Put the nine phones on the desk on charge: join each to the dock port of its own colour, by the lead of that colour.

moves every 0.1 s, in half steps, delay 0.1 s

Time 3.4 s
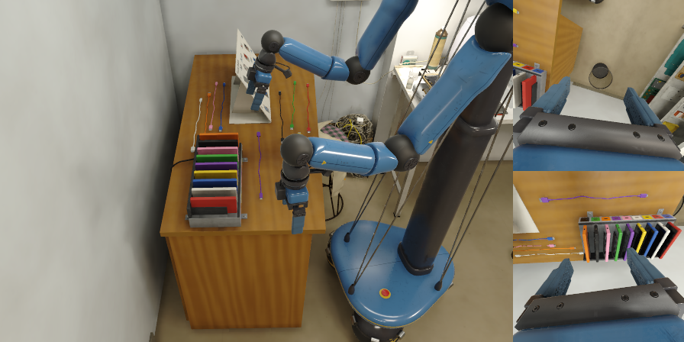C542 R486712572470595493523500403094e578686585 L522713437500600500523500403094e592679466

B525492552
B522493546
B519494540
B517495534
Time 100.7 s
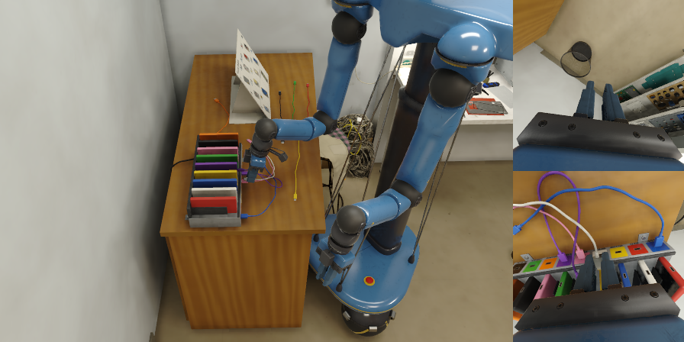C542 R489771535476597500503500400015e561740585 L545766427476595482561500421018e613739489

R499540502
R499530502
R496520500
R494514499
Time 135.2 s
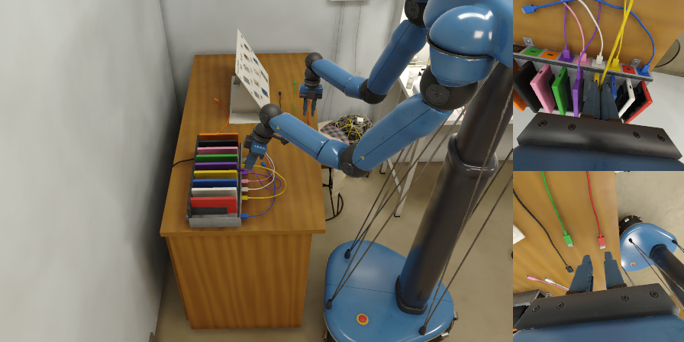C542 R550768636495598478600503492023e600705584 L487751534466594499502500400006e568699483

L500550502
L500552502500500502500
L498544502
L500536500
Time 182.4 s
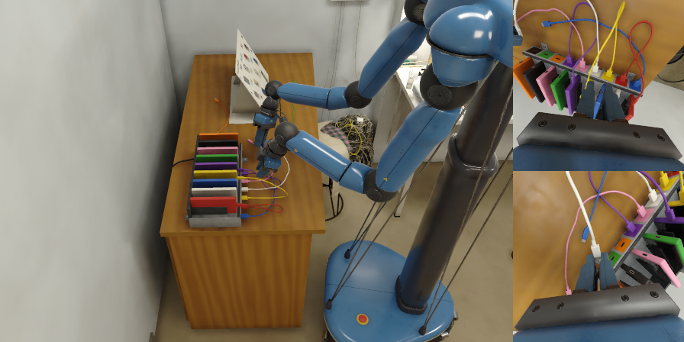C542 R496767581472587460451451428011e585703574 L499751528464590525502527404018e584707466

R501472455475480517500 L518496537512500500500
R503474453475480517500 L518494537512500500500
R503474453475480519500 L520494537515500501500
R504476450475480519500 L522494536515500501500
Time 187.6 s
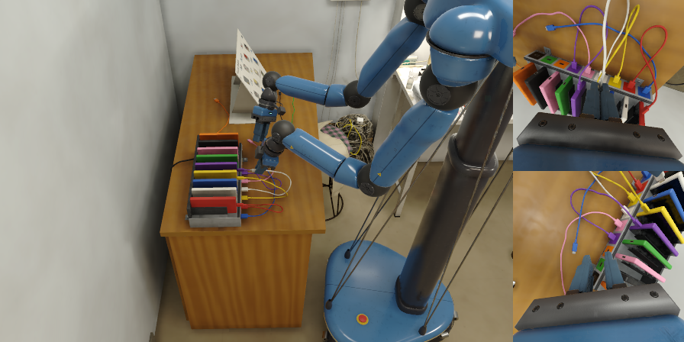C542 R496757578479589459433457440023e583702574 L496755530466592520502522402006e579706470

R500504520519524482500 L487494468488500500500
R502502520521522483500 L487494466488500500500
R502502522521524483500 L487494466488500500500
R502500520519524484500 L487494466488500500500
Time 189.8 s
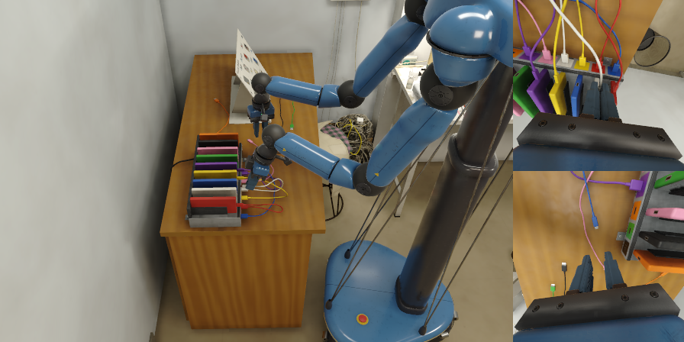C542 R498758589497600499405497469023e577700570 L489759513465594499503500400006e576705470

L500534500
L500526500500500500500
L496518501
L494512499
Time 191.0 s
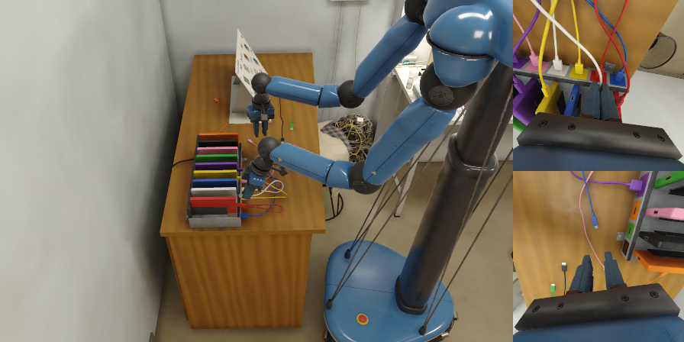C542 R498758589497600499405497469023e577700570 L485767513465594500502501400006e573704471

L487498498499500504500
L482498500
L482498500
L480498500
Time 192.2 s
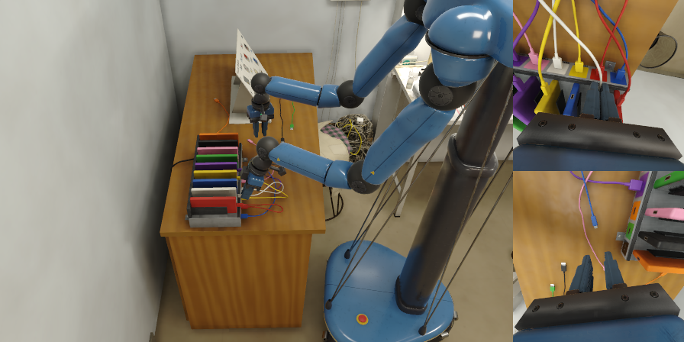C542 R498758589497600499405497469023e577700570 L485767513465594500502500400006e573704471

L500500500
L494498499
hold
hold
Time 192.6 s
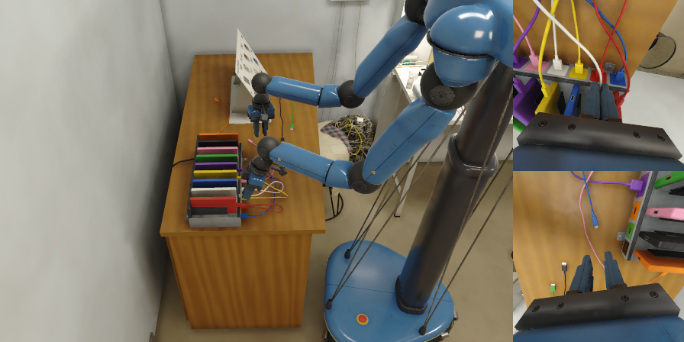C542 R498758589497600499405497469023e578700570 L485767513466594500502500400006e573704471

hold
L496498501500500500512
hold
hold
hold
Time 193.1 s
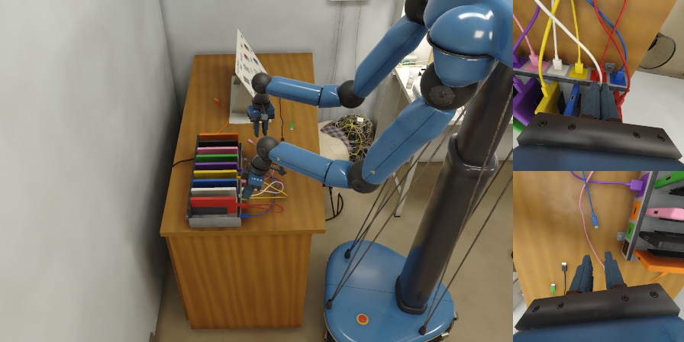C542 R498758589497600499405497469023e577700570 L485767513467594500501500400006e572704472

hold
hold
R500498500500500500497 L504482499
L512448500
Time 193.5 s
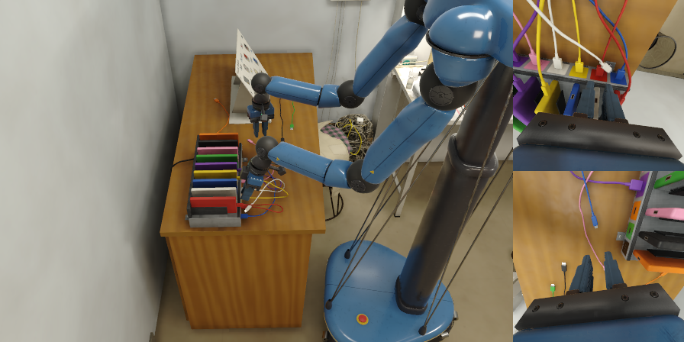C542 R498758589497600499405497469023e577700570 L485767513466594500502500400018e573704471

R503506493502498500500 L516430499
R507520482504496499500 L516436499
R508534468508496498500 L512458500
R508544458510494500500 L506482501
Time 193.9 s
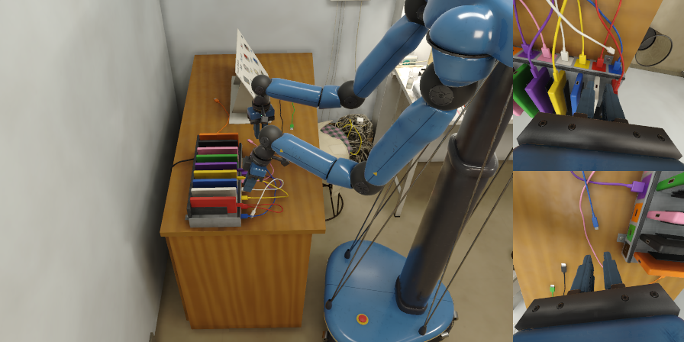C542 R499761586498600501406498467020e578700568 L488753513466594500502500400018e575705470

R507538464510494500500
R505520483
R501504496
hold
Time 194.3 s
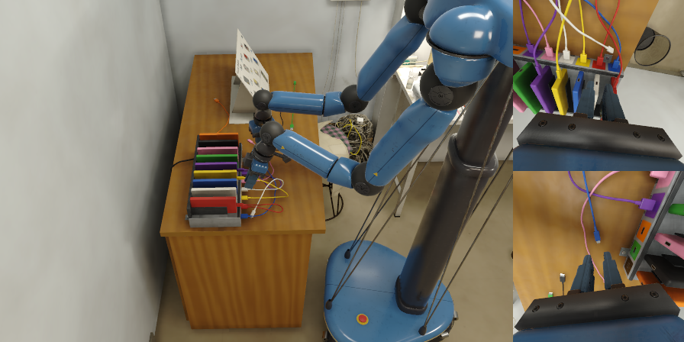C542 R500768580498600507407501464020e580701566 L488752513466594500502500400018e575705470

hold
R500498500
R500504500
R500528498
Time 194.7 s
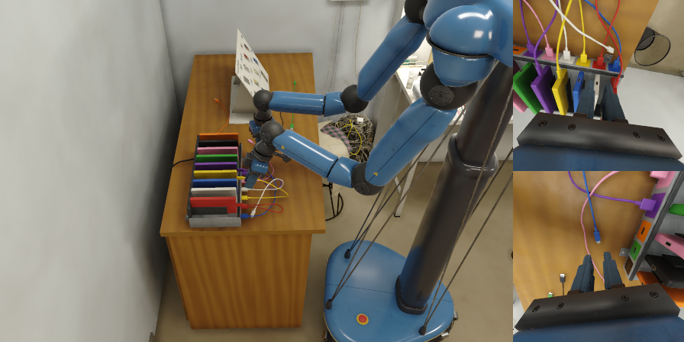C542 R500768580498600507407500464020e580701566 L488752513466594500502500400018e575705470

R500554498500498500500
R498562500
R498558500498498502500
R500546500
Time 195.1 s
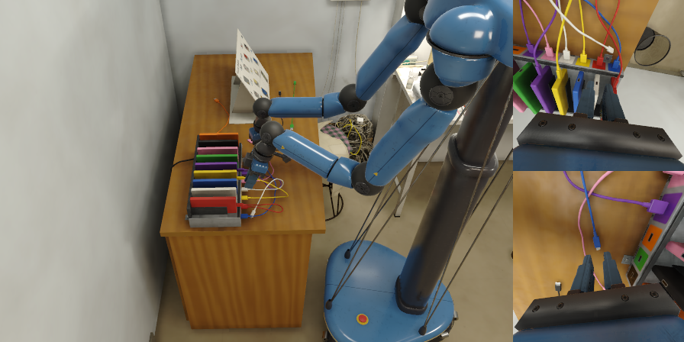C542 R499779580498600507407501463020e577700566 L488752513466594500502500400018e575705470

R502534500
R502524500
R500518500
hold
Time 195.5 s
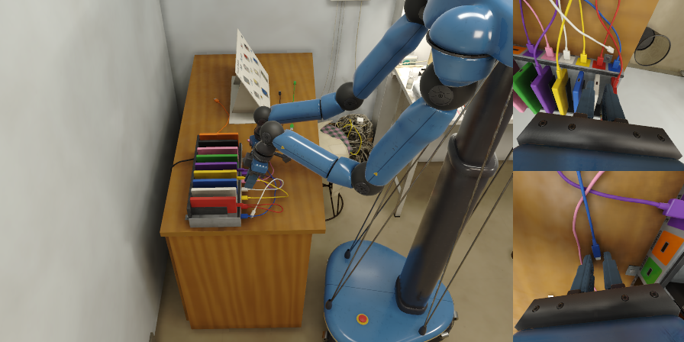C542 R500786580497600506407500463020e575699567 L488752513466594500502500400018e575705470

R500502500
hold
R502500500500500500480
hold
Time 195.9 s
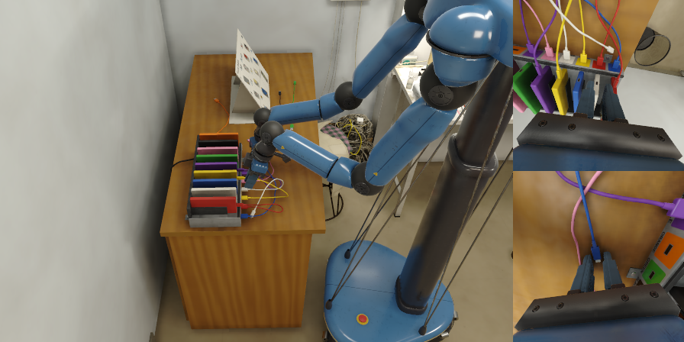C542 R500787580497600506407500463020e575699567 L488752513466594500502500400018e575705470

hold
hold
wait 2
R500498498
R499490496
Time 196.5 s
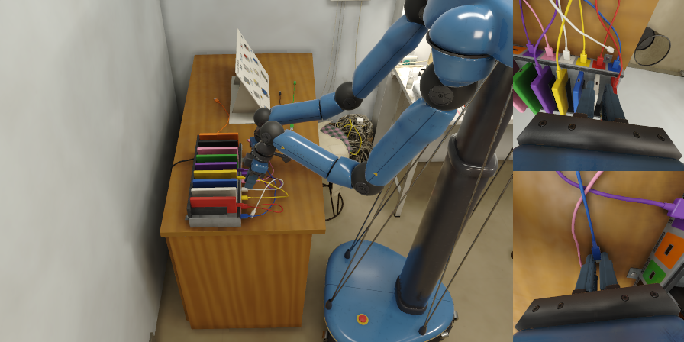C542 R500787580497600506407500463011e575699566 L488752513466594500502500400018e575705470

R503480495
R505468493
R504464491
R503476493
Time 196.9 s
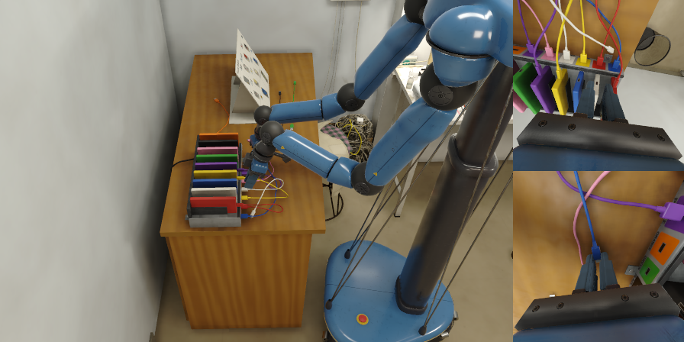C542 R500782579497600506407499463011e579701566 L488752513466594500502500400018e575705470

hold
hold
hold
hold
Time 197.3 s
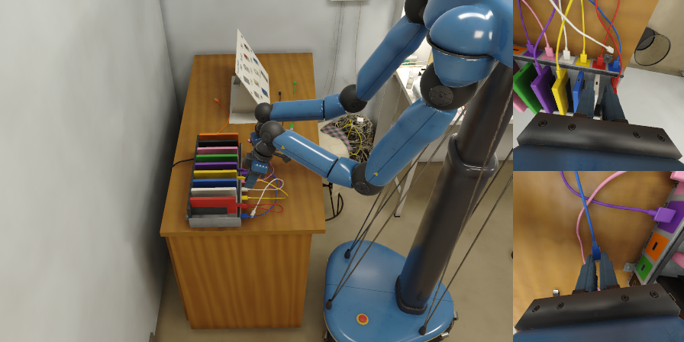C542 R500780578497600506407500463011e579701565 L488752513466594500502500400018e575705470

hold
R499488496490490500500 L508498509506500501500
R497476495480478500500 L514496518510500500500
R496472493475474499500 L516498519510500500500
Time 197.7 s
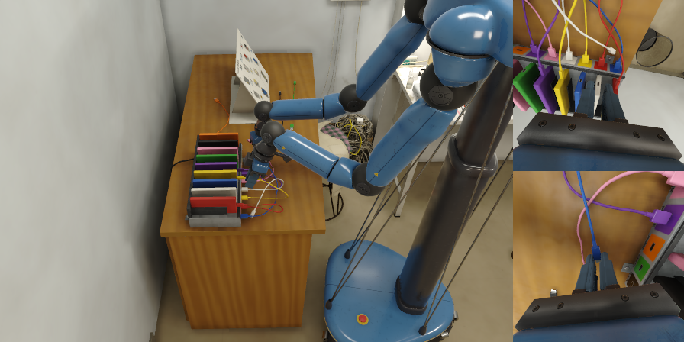C542 R500778578497600499410497456011e579701567 L490752515466594503502504400018e576705470

R496472493476474501500 L517498521510500500500
R496472491476474503500 L515498522511500502500
R496472489476476505500 L514498520511500502500
R495470485477476507500 L516498519512500500500
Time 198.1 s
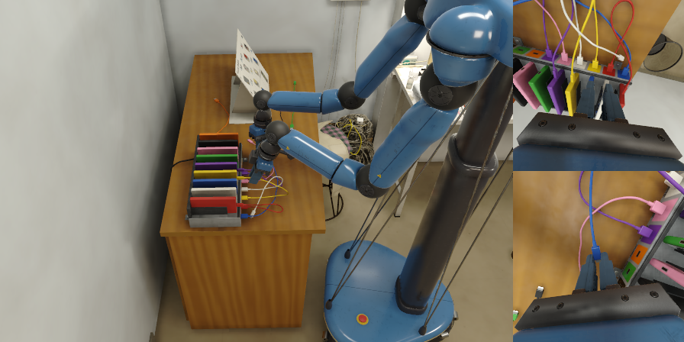C542 R499772576497598480421485441011e578700570 L493752519465593511502512401018e579706469

R496472482477476507500 L516496519512500500500
R496474480475476509500 L516496519510500500500
R496474478476476511500 L516496519510500500500
R495474476476478511500 L516496519510500500500
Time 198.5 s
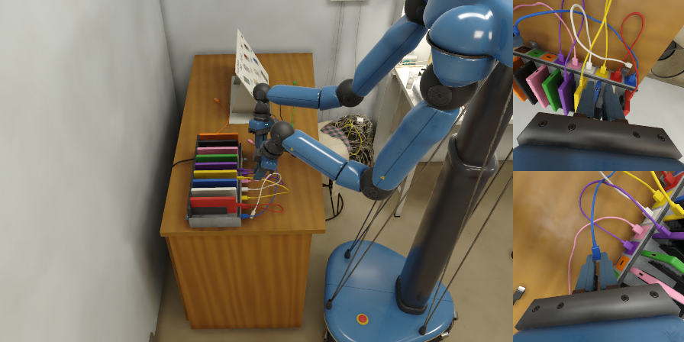C542 R498766571495592462435468431011e577699572 L496751524466592518502520402018e582707467

R495474475476478511500 L516496519511500502500
R494476471477478515500 L514496520513500502500
R496476468477480515500 L516496517512500500500
R498480468477480515500 L516496517510500500500
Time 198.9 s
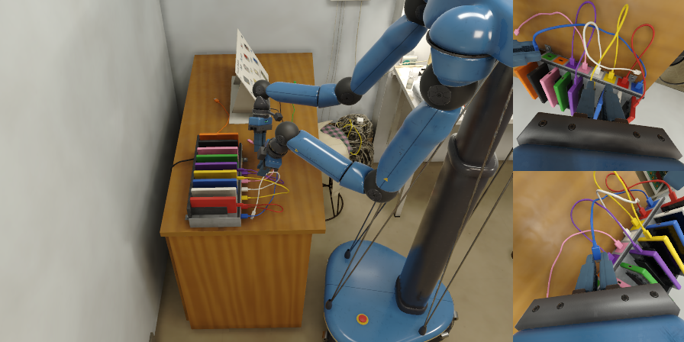C542 R497760565494583445450450429011e576698574 L500750528465590526502528404018e585708466

R496482468477480517500 L516496519510500500500
R499486467477480517500 L516496519510500500500
R501488465477480519500 L518496519512500500500
R503492463477482519500 L518494519512500500500
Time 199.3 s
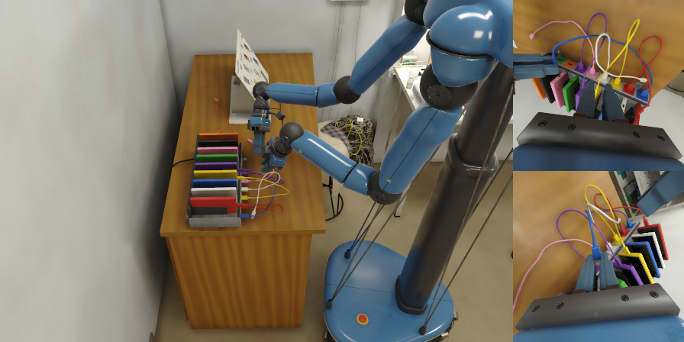C542 R496757558493572431470432433011e575698574 L503750532465588533502536407018e587708464

R505496462477482519500 L519492521512500500500
R504498460480482520500 L519494521512500500500
R506498460480482522500 L519494521513500502500
R508498460478484523500 L520494520515500501500
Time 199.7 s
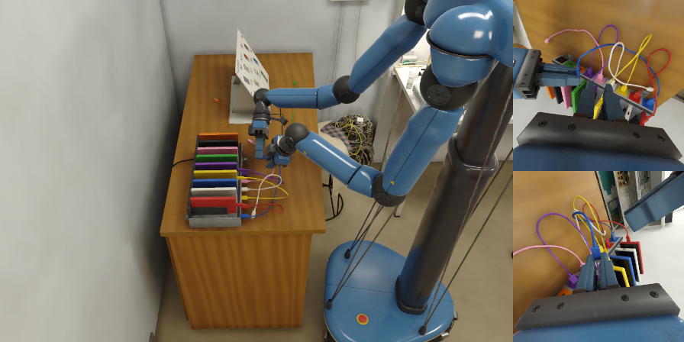C542 R497757549494558419490419442011e574697574 L507748536465584541502545410018e590709463

R509496463480486520500 L518494519512500500500
R505496476488492513500 L512496510
L505498503502502500500
hold
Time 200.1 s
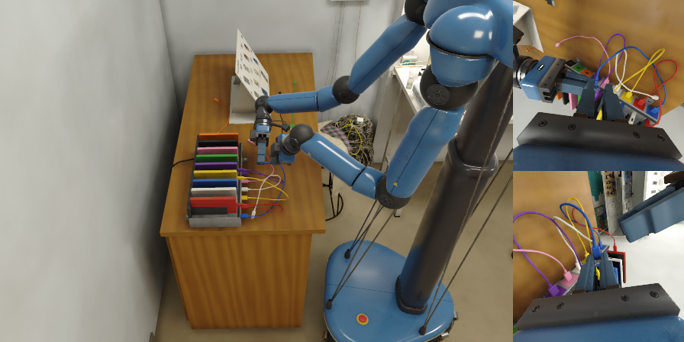C542 R499756544493550413502413450011e574697574 L510747539465582546502550413018e592709462

hold
hold
hold
L493516514501496496500
L483534526501492494500
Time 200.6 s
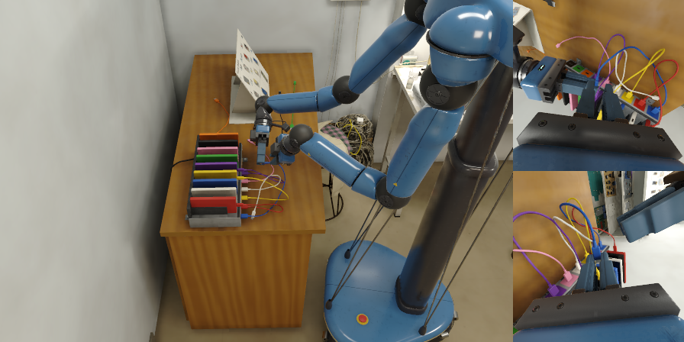C542 R499756544493550414502413450011e574697574 L510748539466582546502550413018e591709462

L483536526499494496500
L488530519
L490522512500498500500
L493516507
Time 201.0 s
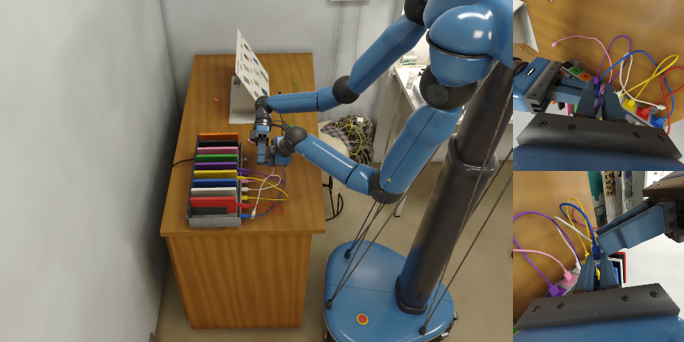C542 R498756544494550414502413450011e574697574 L506755544466583545507549413018e587708466

L499508504
R502500500
hold
L500500500500500500482
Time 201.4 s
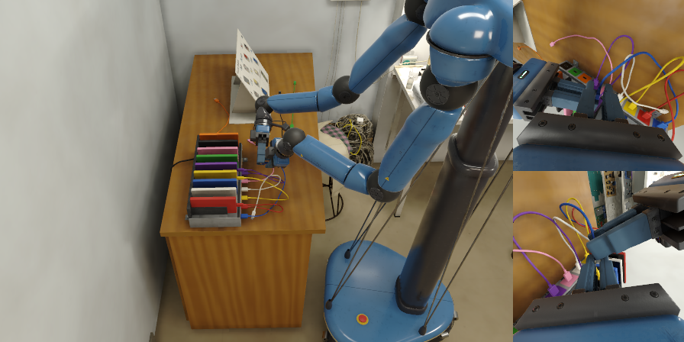C542 R499756544493550414502413450011e574697574 L506757545466583545507549413018e586708467

hold
hold
hold
hold
L500498500
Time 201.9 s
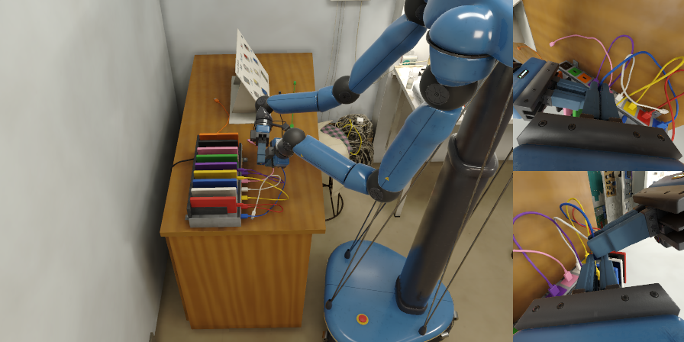C542 R499756544493550414502413450011e574697574 L506757545466583544507549413006e586708467

hold
hold
R500500500498500500512
hold
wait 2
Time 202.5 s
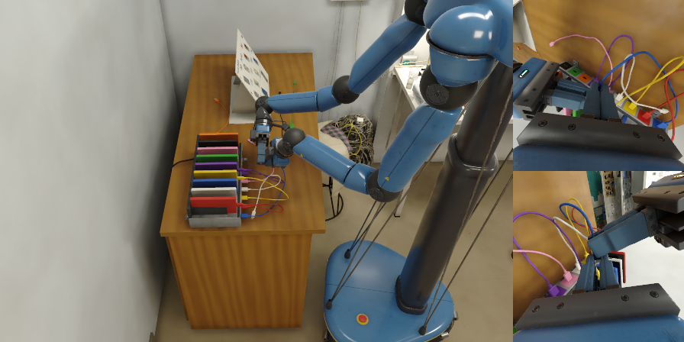C542 R499756544493549413502413451014e573697574 L506757545466583544507549413006e586708467

hold
hold
R501490514
R504476542502498500500
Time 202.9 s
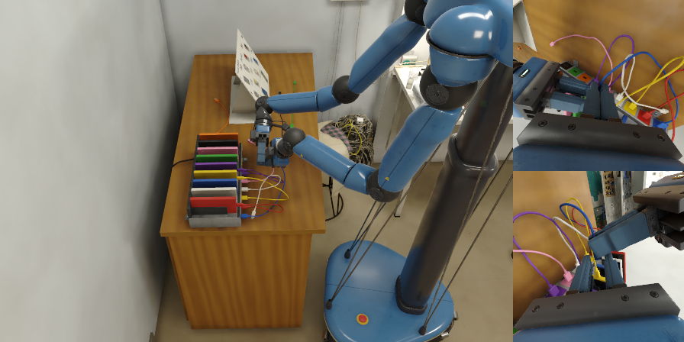C542 R499756544493549413502413451023e574697574 L506757545466583545507550413006e586708467

R509472565505494505500 L497500496498500500500
R518482576509488513500 L492498491494500499500
R524498577514482518500 L489496488490502500500
R526508568517478521500 L489498484488502500500
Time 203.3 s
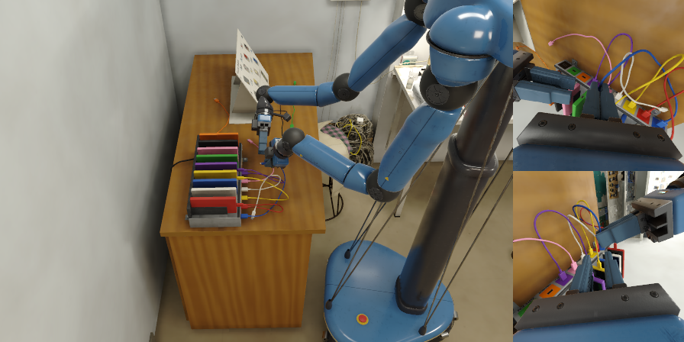C542 R501752559496553416511416447023e575697579 L505757544466584542507547412006e585707468

R525512564517476521500 L486498482488500500500
R527514564517474521500 L486498482488500500500
R527514564517474521500 L487498484488500500500
R526514566519474521500 L487498484488500500500
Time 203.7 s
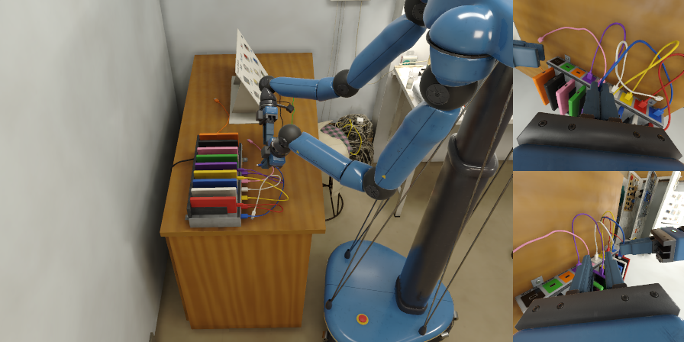C542 R507755573501563422534427441023e575696584 L502756540466587535506539408006e583707469

R526512566519474521500 L486498482488502500500
R526512566517474521500 L487498484490502500500
R528514566517474521500 L487496484488500500500
R526512566516474519500 L486496482488500500500
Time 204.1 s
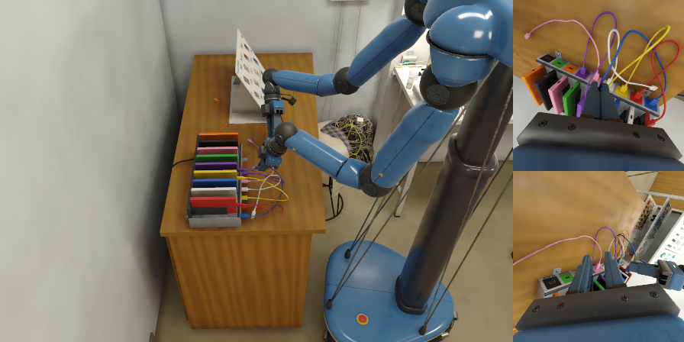C542 R513758588504573432557442441023e577696587 L498756537466590527505531405006e580706471

R526512566516474519500 L488496482488500500500
R526512568518474519500 L487496484488500500500
R526512566518474519500 L487494484488500500500
R526510566516472519500 L486494482488502500500
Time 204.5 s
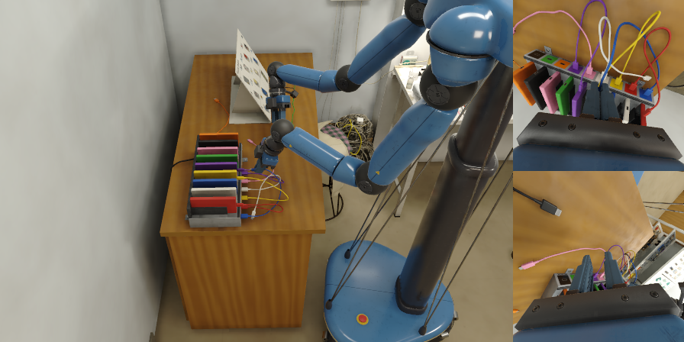C542 R519760603505582443575459448023e579696590 L495755533466592519505522403006e578705473

R526510568516472519500 L486494482488502500500
R524508569518472517500 L486492482490500500500
R526508568518472517500 L487492484490500500500
R526508568518472517500 L487494484488502500500
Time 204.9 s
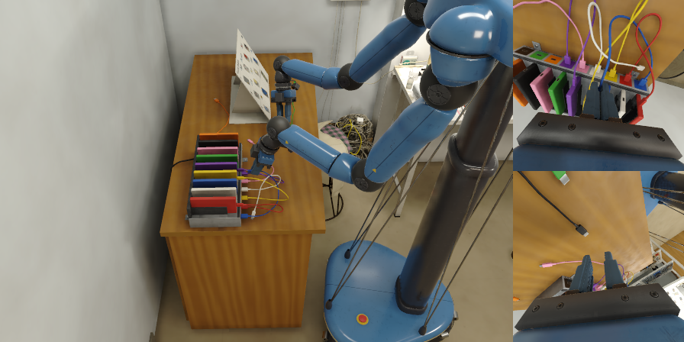C542 R524763618504589454590477462023e581695593 L492754529466593511504513401006e575704474

R526510566518472517500 L487492484488502502500
R524508567518472517500 L487492484490500502500
R524506567518474517500 L489494484490500500500
R523506565517474515500 L489494484490502500500
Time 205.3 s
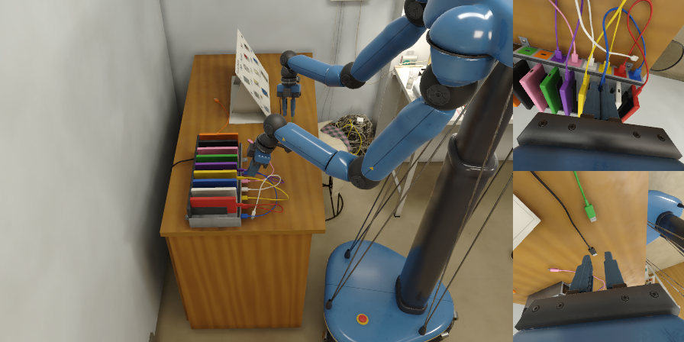C542 R530764633500594466598493481023e585696596 L489753526465594504503505400006e573703475

R518506547514480509500 L489496488492500500500
R508502521507490505500 L494496493
R503500504502498502500
hold
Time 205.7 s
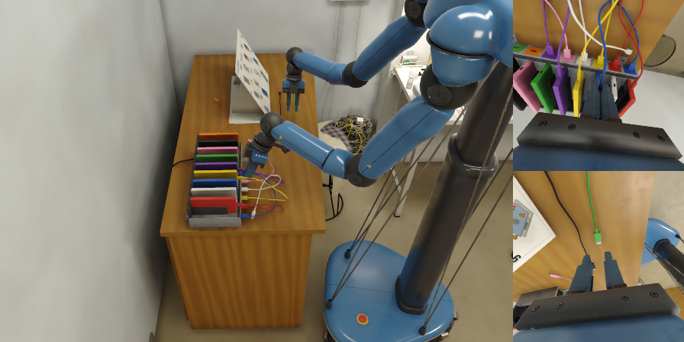C542 R533766641498596474600500492023e586696597 L488752524465594499503500400006e572702476

hold
L500526502500502500500
L500552502
L500554500
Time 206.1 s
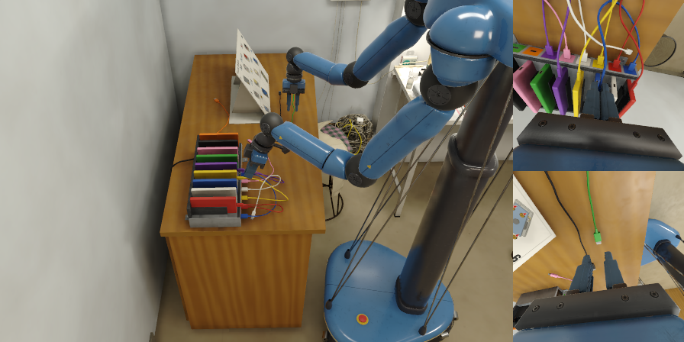C542 R533765641498597474600500492023e586696597 L488756524466594499502500400006e572702476

L500544500500502502500
L500534500
L500526498500500500500
R500498500 L496516499
